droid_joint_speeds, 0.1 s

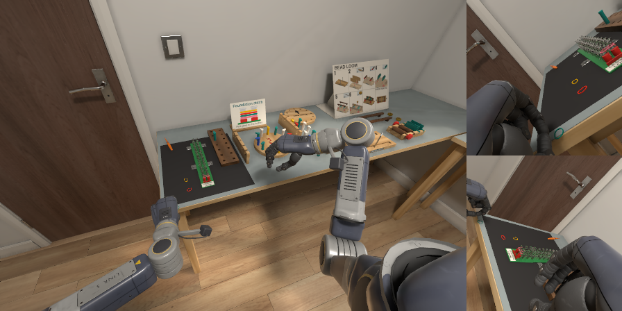R joints 42 41 -8 93 67 -106 -48, 493 -293 172, 22 27 -94, 60 72 35, 14, tips 15 32 124, 21 62 126, 3 61 125, -13 62 122, -27 64 110. L joints 34 45 -103 97 -26 -70 87, 546 45 15, 54 0 -84, -84 0 -54, 0, tips 17 -40 106, 19 -51 107, 7 -44 65, -10 -42 58, -22 -41 53. Torso joints 467. Base. Camera 114 -27 597, 72 -24 -65, -32 -95 0

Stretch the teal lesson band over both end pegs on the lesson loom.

[0.00, 0.00, 0.00, 0.00, 0.00, 0.00, 0.00, 0.85, 0.000, 0.000, 0.000, 0.000, 0.000, 0.000, 0.000, 0.000, 0.000, 0.000, 0.000, 0.000, 0.000, 0.000, 0.000, 0.02, -0.03, -0.06, 0.00, -0.14, -0.01, 0.08, 1.00, 0.000, 0.000, 0.000, 0.000, 0.000, 0.000, 0.000, 0.000, 0.000, 0.000, 0.000, 0.000, 0.000, 0.000, 0.000, 0.000, 0.000, 0.000, 0.00]
